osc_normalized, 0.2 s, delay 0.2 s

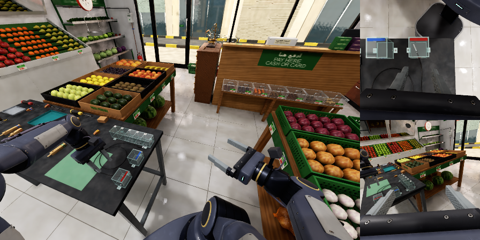R 220 -316 262, 97 20 -15, 20 -98 -6, 110. L 488 106 118, -28 -22 -93, -60 80 0, 50. Base. Camera 45 -42 647, 66 -37 -65, -49 -87 0

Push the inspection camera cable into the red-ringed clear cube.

[0.000, 0.000, 0.000, 0.000, 0.000, 0.000, -1.00, -0.003, 0.002, -0.004, 0.000, 0.000, 0.000, 0.09, 0.000, 0.000, 0.000]
